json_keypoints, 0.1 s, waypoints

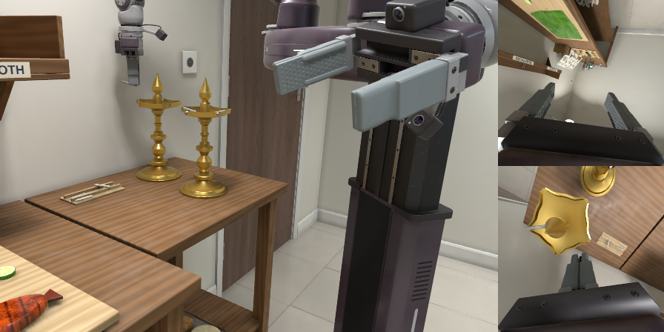R 400 -531 301, -2 1 -100, 20 98 1, 6. L 293 428 376, 94 13 -31, -18 98 -13, 94. Base. Camera 447 713 403, -31 -91 -28, -95 30 5
{"right": {"points": [402.6, -532.2, 420.9, 397.5, -543.4, 300.9, 402.8, -518.1, 301.1]}, "left": {"points": [180.3, 412.5, 413.4, 283.3, 483.7, 369.2, 303.4, 372.4, 383.5]}, "base": [0.0, 0.0, 0.000]}

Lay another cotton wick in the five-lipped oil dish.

{"right": {"points": [377.0, -565.5, 409.2, 366.1, -569.8, 289.4, 376.2, -552.5, 289.5]}, "left": {"points": [180.2, 412.2, 413.4, 283.2, 483.5, 369.3, 303.3, 372.2, 383.6]}, "base": [-0.4, -0.2, 0.000]}
